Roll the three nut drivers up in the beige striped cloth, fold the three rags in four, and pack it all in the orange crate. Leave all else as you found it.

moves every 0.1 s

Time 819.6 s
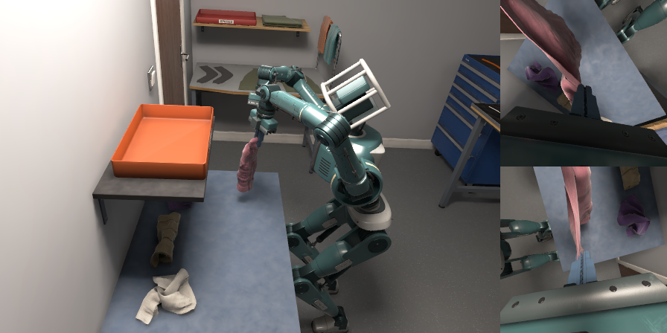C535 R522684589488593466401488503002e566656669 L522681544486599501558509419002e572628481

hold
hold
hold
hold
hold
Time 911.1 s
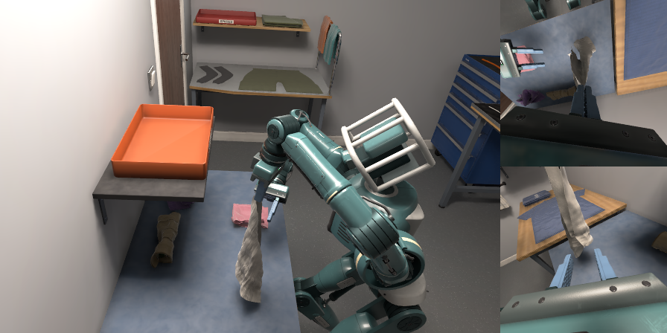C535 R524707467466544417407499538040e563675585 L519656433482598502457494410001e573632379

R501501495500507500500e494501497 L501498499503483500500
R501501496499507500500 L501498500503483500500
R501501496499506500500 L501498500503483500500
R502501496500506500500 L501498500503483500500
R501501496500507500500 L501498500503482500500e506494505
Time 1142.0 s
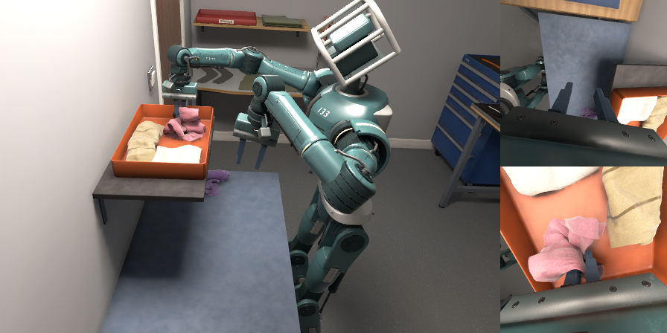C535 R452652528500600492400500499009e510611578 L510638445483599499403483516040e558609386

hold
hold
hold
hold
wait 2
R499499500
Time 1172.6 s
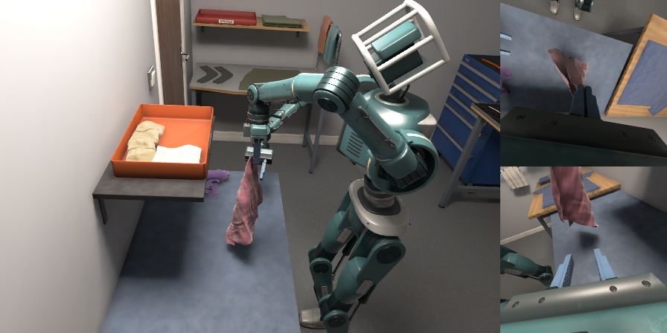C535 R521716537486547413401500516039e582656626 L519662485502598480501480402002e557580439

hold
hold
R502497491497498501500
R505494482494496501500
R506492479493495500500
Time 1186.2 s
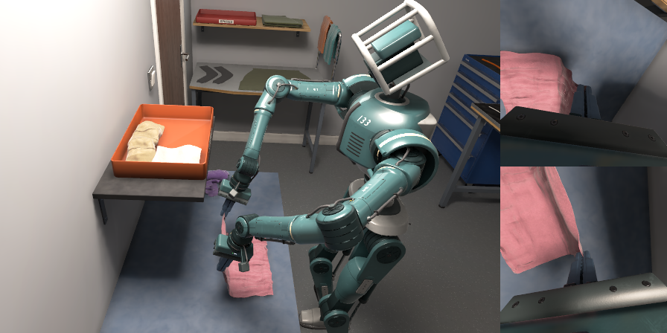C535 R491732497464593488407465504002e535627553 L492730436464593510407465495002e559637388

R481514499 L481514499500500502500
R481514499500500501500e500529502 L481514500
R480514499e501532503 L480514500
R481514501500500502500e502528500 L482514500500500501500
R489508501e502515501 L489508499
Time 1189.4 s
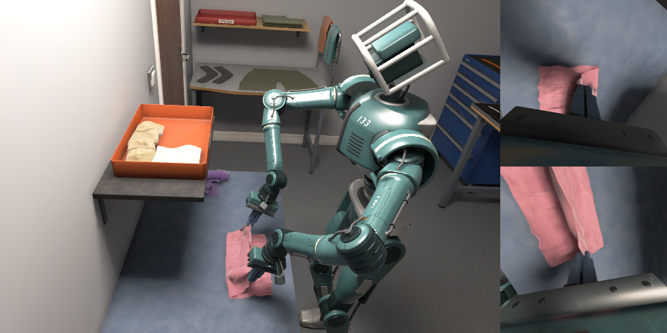C535 R517743498460591488408460504002e535645563 L518742436460591509408460495002e571646380

R514512501500501503500 L514512501500500503500
R514512500 L514512501500500502500
R512512500500500502500 L512512500500500502500
R509512500500500502500 L510512500500500503500
R508512501500500502500 L509511501
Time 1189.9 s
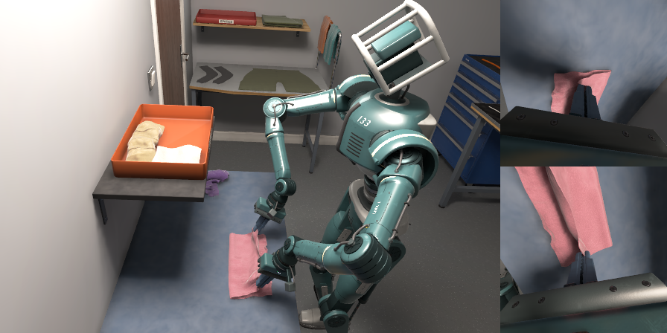C535 R524749498457589488410457504002e537652562 L524748436456589509410456494002e574651379

R508512501500500503500 L508511501500500502500e510515499
R507510500 L506510501500500502500e517519497
R505507500500501501500 L506508501500500502500e522522497
R505506500500500501500 L505506502e528526497
R504506500500500501500 L504505499500500501500e531526498
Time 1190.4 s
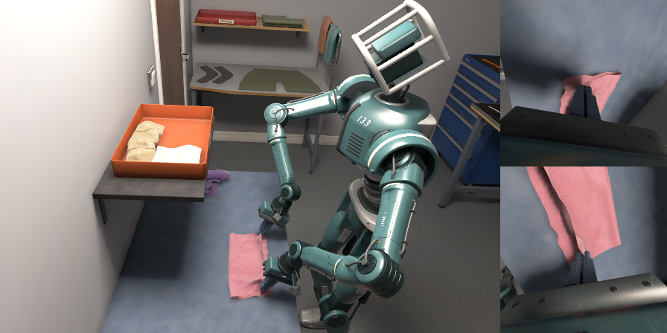C535 R527754498454588488411454505002e538658560 L528753437454588509411454494002e584662378

L502503497e520515499
hold
R500500500
hold
R501500500 L501500500
R505500500 L505500500500500499500
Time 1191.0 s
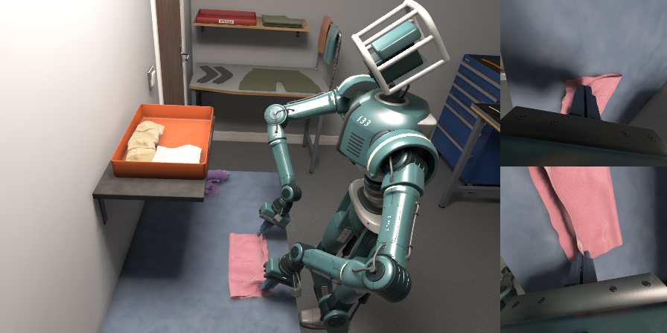C535 R528755498454588488411454505002e538659560 L528754436453588509412453494002e589666378

R507500501500500501522 L507500500500500498522
Re500500497
R501500500
hold
hold
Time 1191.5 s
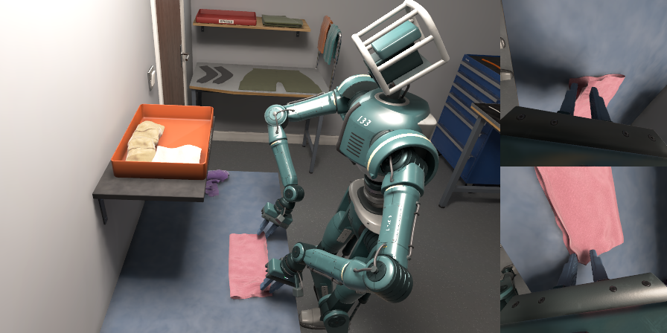C535 R530755498453587488412453505024e539659559 L530754436455589509411455494024e590666377

L501500501
R502499500500500499500 L503499501
R509496500500500498500 L509496500500500499500
R514492500500500497500 L514492500500500497500
R514487500501500497500 L514487500500500497500
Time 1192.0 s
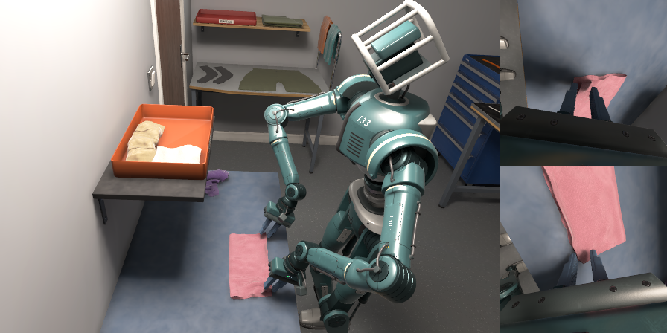C535 R533753498455589488411455505024e538658560 L534752436457590509410457494024e591664376

R511484500501499497500 L510484500500500497500
R507483500500499497500 L506483500500500497500
R504485500 L503484500500500497500
R502491500500500499500 L502491500
R500497500500500499500
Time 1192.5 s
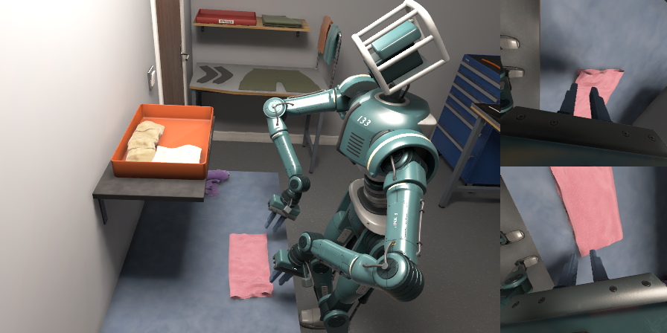C535 R537745498459590488409459504024e537653562 L538744436461592509408461494024e593659374

hold
hold
R499491509501499500500e497487507 L497497500499507500500
R498483519501497499503 L495495500497514499503
R496481524501496499500 L494496500496516498500
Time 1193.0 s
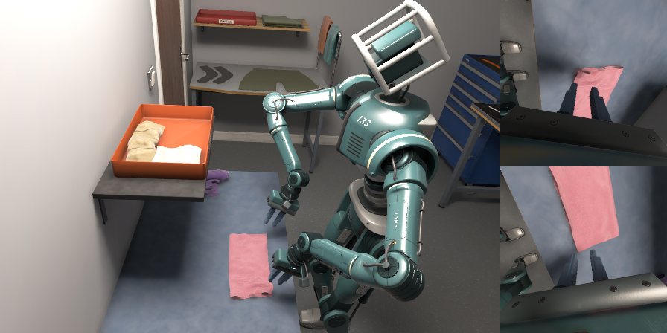C535 R536742500460591488408460502024e536647566 L537743436462592511408461502024e592658373

R494484525502497499500 L494497501497515498500
R492487525502497498500e504488530 L493497501497515498500
R491489526502497498500e507492535 L493498500497516498500
R490490527501496499500e511497537 L493499500496516498500
R490492527501496499503e513498538 L493499500496515498503
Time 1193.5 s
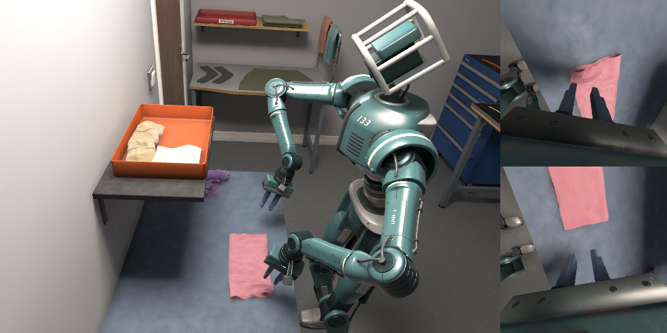C535 R532734516463592488408462494027e539641584 L533742437470594515412466535027e588656374

R490494527502497499500e513497534 L493500500497515498500
R488494527502497499500e515499531 L493501499497516498503
R488495527502497499500e517500532 L493501499497516498500
R488497528501497499503e518500529 L493501499496516498500
R487498527501496499500e516496524 L493502500496516498500
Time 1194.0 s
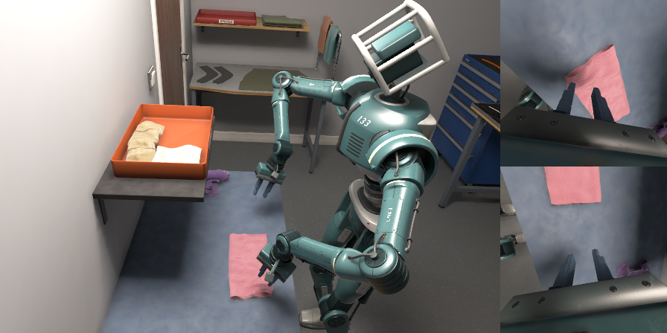C535 R526731531466593489407465487033e548640601 L529742436479596517426473561031e583655375

R486498527502496499500e515495521 L493502500497515499503
R487498527502497499500e514493519 L493502499497515499500
R487499527501497499500e515496518 L493503499497516498500
R486500527501497499500e516499518 L493503499496516498500
R486500527502497499503e515502515 L493502499496515498500
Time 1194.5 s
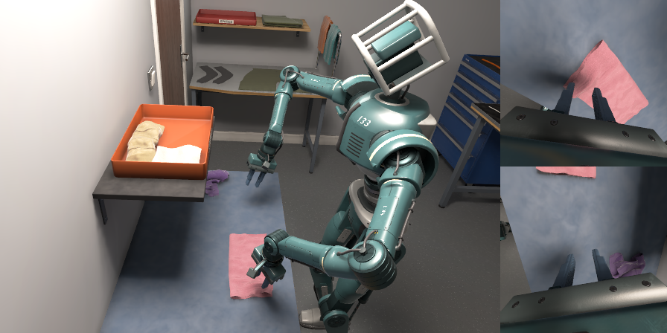C535 R518731547469594489408467480033e556638612 L525743436487598516447479582034e578655378

R486500527502497499500e514499514 L494503499497515498500
R487501527502496499504 L493503498497516498503
R486501527502496499500 L493503498496516498500
R486501527502497499500 L493503499496515498500
R486502527501497499500 L493503499497515499500
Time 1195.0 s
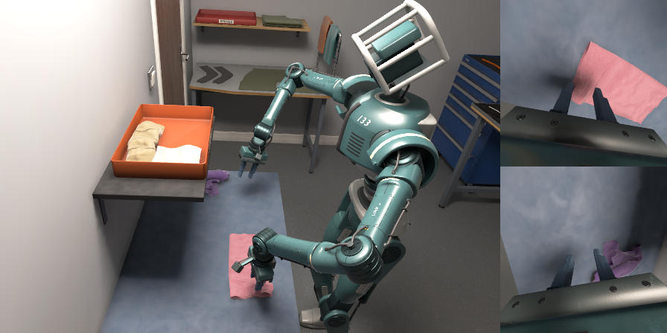C535 R511731562472595491408470473038e562636618 L521745435495599513473486595037e572655382

R486502527501497499503 L494504499497516499503
R486502527502497499500 L494504498496516498500
R486502525502497499500 L494503499497514498500
R491501515 L496502499498508499500
R498500505500499500500 L499501499499503500500
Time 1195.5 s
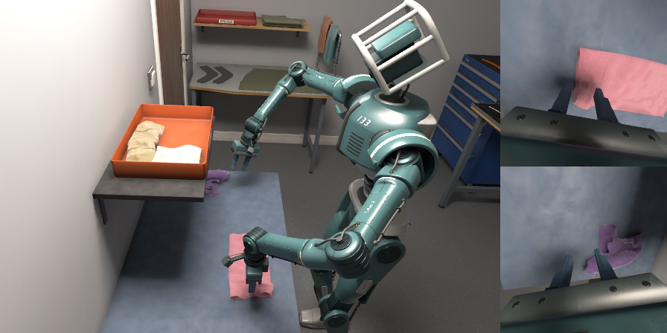C535 R504732575474596491409473468041e564635620 L518747435500600508498492600040e567656386

hold
L500499500
hold
hold
L500508501
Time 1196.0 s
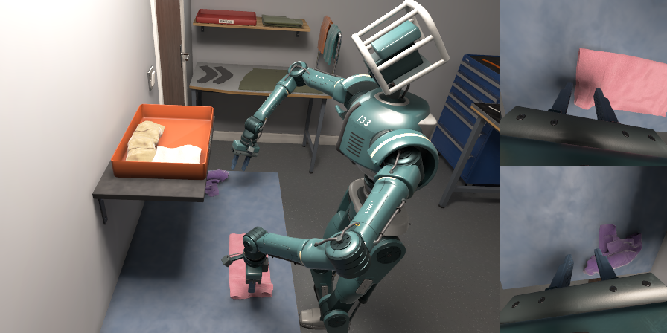C535 R504732575474596491410473467041e565635620 L518747435500600508499492600040e567656386

L500516501500501500500
L499518501500502500500
L499517501500502500500
L500518501
L500516501500501500500
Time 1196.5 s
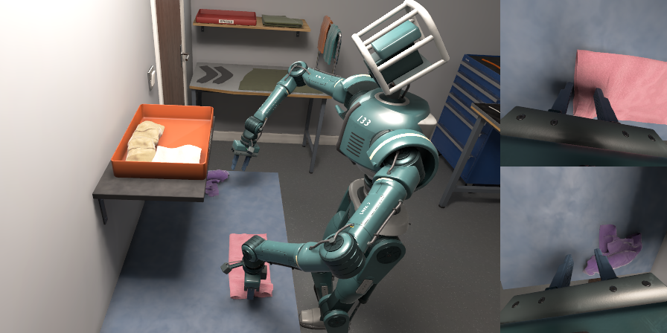C535 R504732575474596491410473467041e565635620 L518757436500600508501492600040e566661389

L499510500
L499503501
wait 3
L500501500
hold
L500502500
hold
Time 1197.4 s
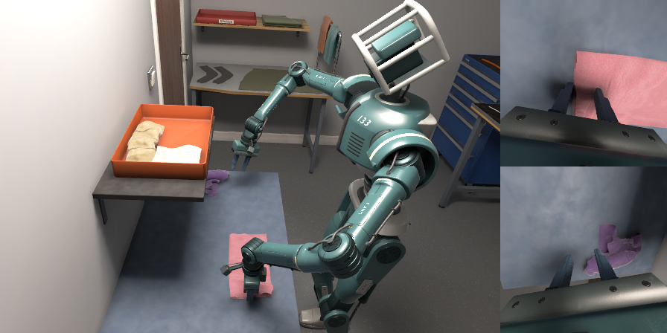C535 R504732575474596491410473467041e565635620 L518759436500600508502492600040e565662391

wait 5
L501502500500500500493
L501502501501500500500
L501501502501501500490
L500501503501501499500
L500502503502500499494
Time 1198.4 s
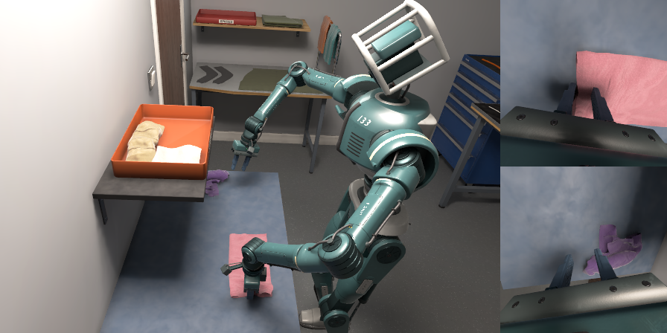C535 R504732575474596491410473467041e565635620 L518759437500600509503491600030e565662391

L500502503
L501501503502500500495
L501502504503500500500
L501502503503500500495
L501501503503500500500
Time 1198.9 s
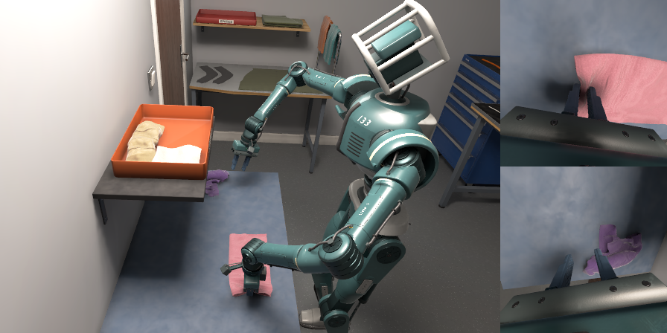C535 R504732575474596491410473467041e565635620 L518759438500599513502487599015e566663390

L501502502503500500493
L500502501502500499493
L500501501
L500501501500500500500
hold
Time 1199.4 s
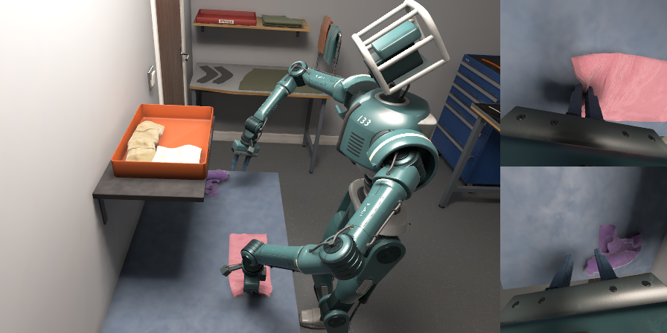C535 R504732575474596491410473467041e565635620 L518759439501599516502484599007e566663390

L501502500
hold
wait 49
L501497502497499500500
L500491503494499500500
L499487504493499500500
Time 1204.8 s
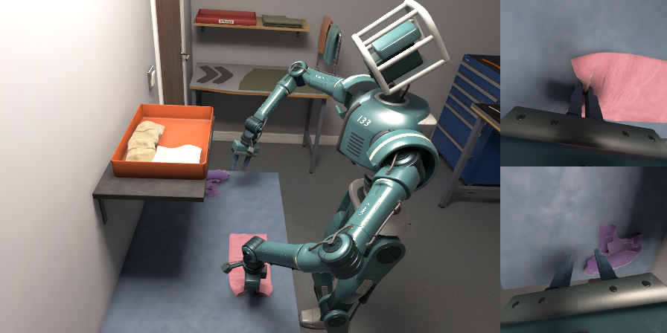C535 R504732575474596491410473467041e565635620 L518758439500599513501487599007e565662390

L500487503493498499500
L500487503493498500500
L500487504493499500500
L500485510492499500500
L499484516490500500500
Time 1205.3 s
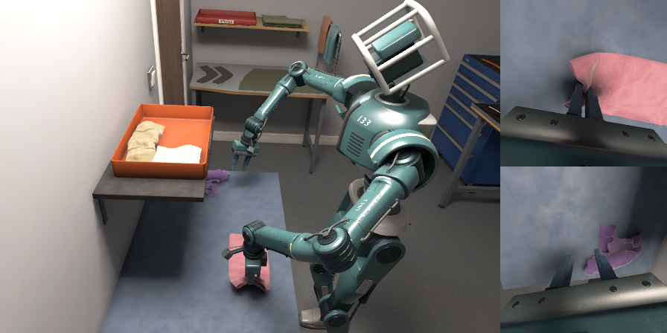C535 R504732575474596491410473467041e565635620 L518749442500600497499503600007e561659393

L499483518488500500500
L499483518488500500500
L499483518489500500500
L499484518489500500500
L500488518491500499500
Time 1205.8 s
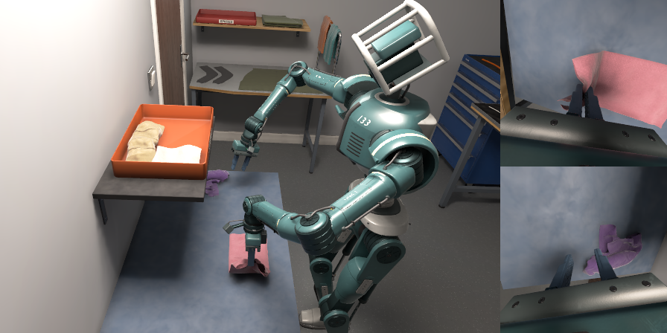C535 R504732575474596491410473467041e565635620 L518740452500597476499524597007e551658405

L500493518492500499500
L499495517493500500500
L499495517494500500500
L500495517494500500500
L500495517493500500500
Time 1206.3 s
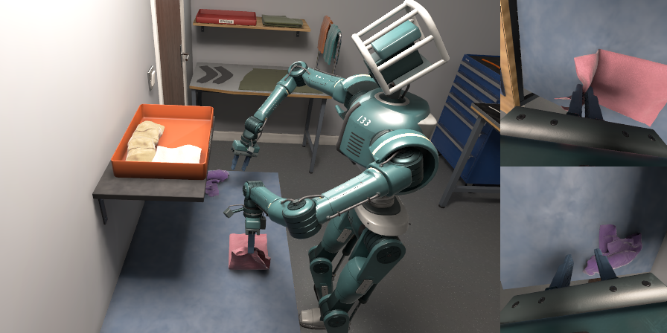C535 R504732575474596491410473467041e565635620 L518737462501593463499537593007e545658418

L500494517493500500500
L499495515494500500500
L499497509496500500500
L500499503
hold
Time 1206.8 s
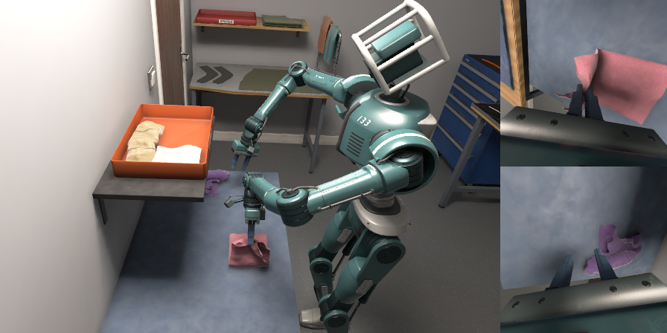C535 R504732575474596491410473467041e565635620 L518735468501589454499546589007e542658427

hold
hold
hold
L500503507498500500500
L500505514496500500500
L499506517495500500500
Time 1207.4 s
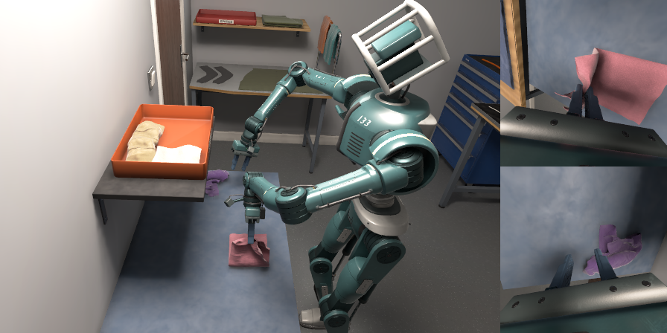C535 R504732575474596491410473467041e565635620 L518736471501588452499548588006e541659432

L499506517495500500500
L500506516495500500500
L499506516495500501500
L499506516495500501500
L500506516495500500500
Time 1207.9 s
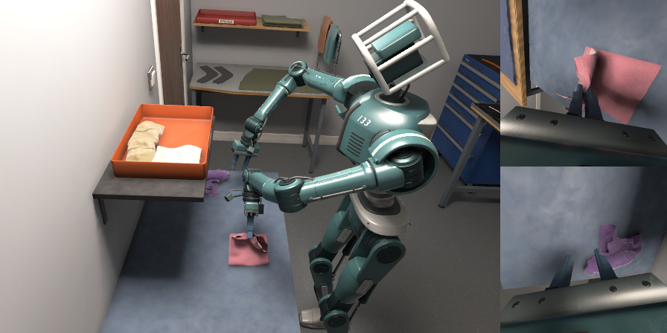C535 R504732575474596491410473467041e565635620 L517739480501582443499557582006e542663447

L500509514
L499511511498500500500
L499512510
L500512510
L500512510
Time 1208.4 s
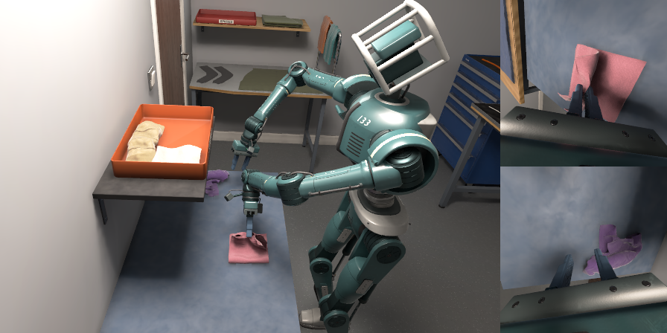C535 R504732575474596491410473467041e565635620 L517745487501580440499560580006e545667459

L500512510499500500500
L499512510
L499512510499501500500
L499512510
L500511509499500501500
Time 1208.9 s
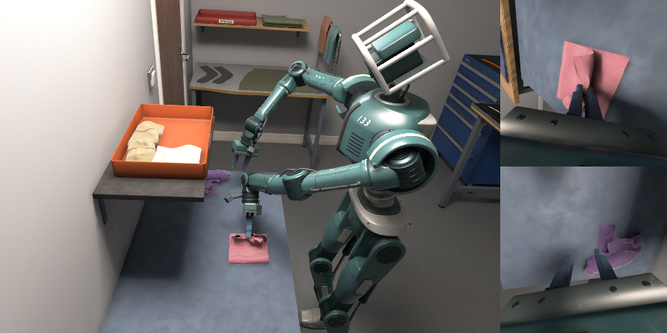C535 R504732575474596491410473467041e565635620 L517752492501579439500561579006e551671471

L500507505
L500502502
hold
hold
hold
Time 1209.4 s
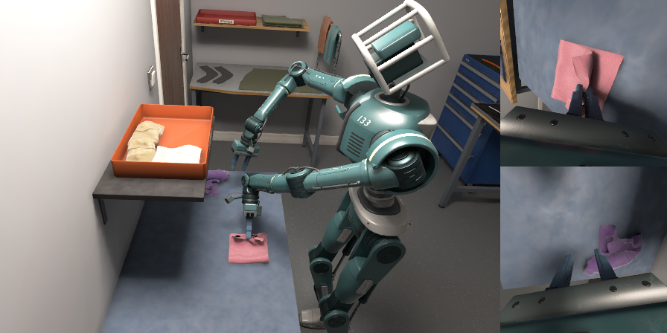C535 R504732575474596491410473467041e565635620 L517754493501579438499562579006e554672474

L500500504503500500500
L500500507505500500500
L500501508505500500500
L500501509505500500500
L500500505504500500500
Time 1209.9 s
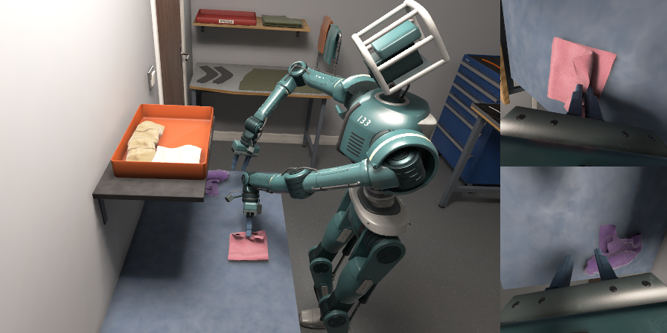C535 R504732575474596491410473467041e565635620 L517754497501583444499556583006e552672472

hold
L499500500
hold
hold
hold
hold
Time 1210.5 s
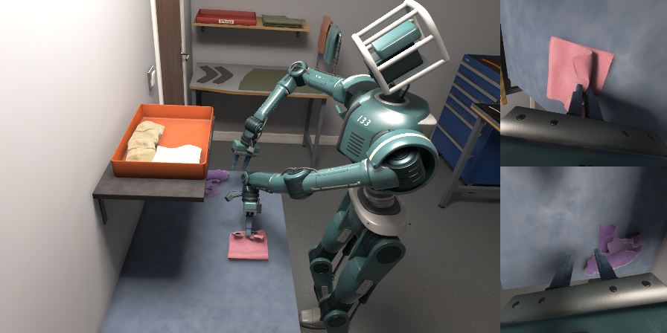C535 R504732575474596491410473467041e565635620 L517754497501584446499554584006e552671472

L500500500500500500515
hold
hold
hold
hold
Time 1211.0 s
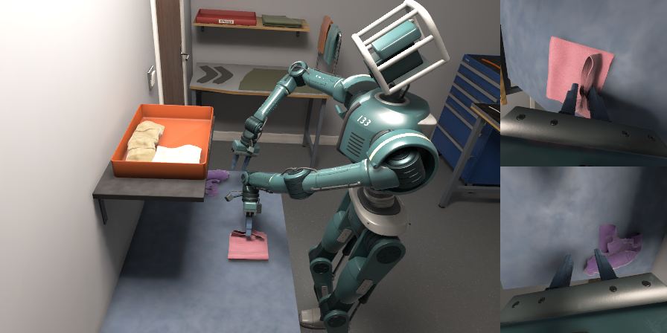C535 R504732575474596491410473467041e565635620 L517754497501584446499554584021e552671472

L501501505503500500500
L501502510507500500500
L501501512509500500500
L502500512508500500500
L502499512508500500500
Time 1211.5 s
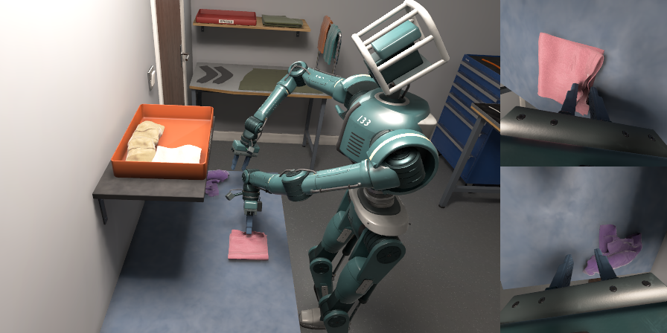C535 R504732575474596491410473467041e565635620 L518754502501590456499544590021e550671468

L501498513509500500500
L500497512509500500500
L500495511508499500503
L500490506507495502500
L499486502507490504503
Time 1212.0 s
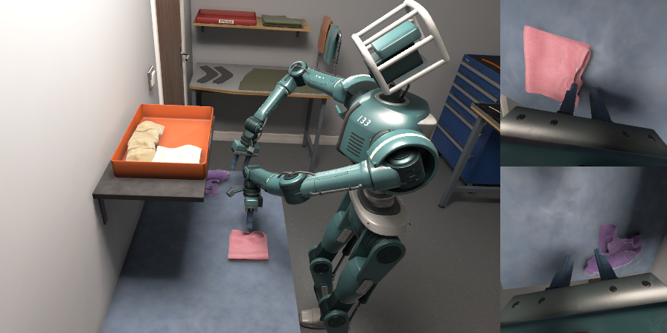C535 R504732575474596491410473467041e565635620 L518751508501595470495530595024e547669462

L498484498507488505500
L498484497507488504500
L497485495507488504500
L496486494506488504505
L496487493506488504500
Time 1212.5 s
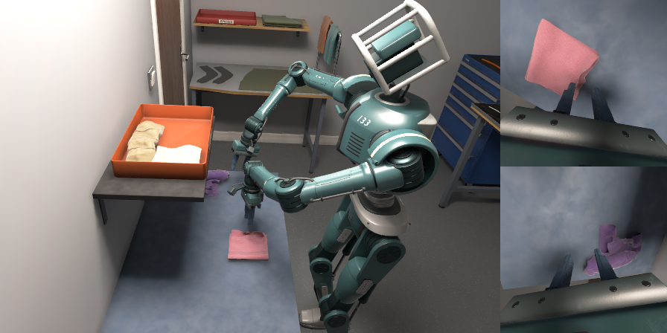C535 R504732575474596491410473467041e565635620 L516742506498598483471516594032e543665449

L496487493507487505500
L495487491507487505500
L494488490506488504505
L494489489506488504500
L494490489506488504500e504503477
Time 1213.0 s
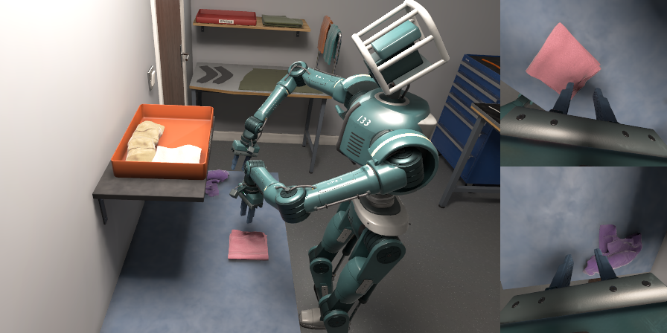C535 R504732575474596491410473467041e565635620 L513735501492599494448501585037e542663435

L494491489506488504500e504502478
L494492489506489504500
L495494493504493503500
L499499498501498501503
hold
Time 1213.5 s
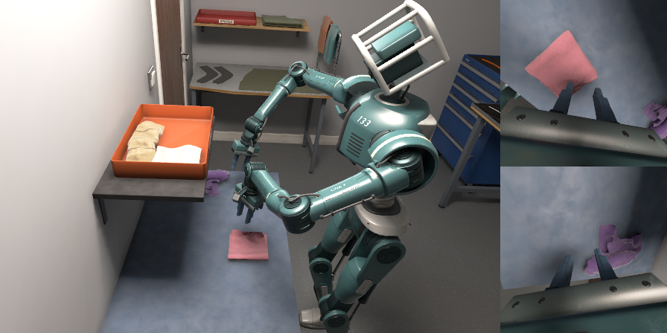C535 R504732575474596491410473467041e565636620 L511732497486599500436491576040e544664427

L500500500500500500500
hold
L500500500
hold
hold
B500499500
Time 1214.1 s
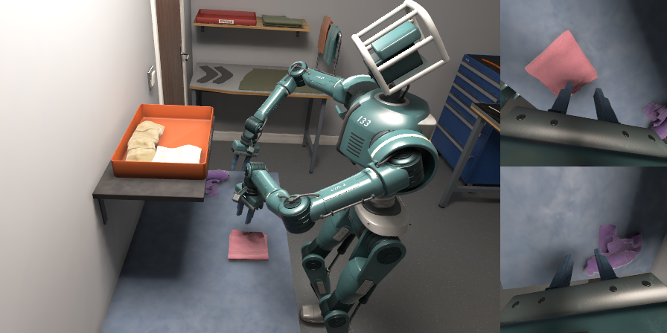C535 R504732575474596491410473467041e565636620 L511732497486599500435491576040e544664427

B501496500
B501492500
B502487500
B502483500
B503480500
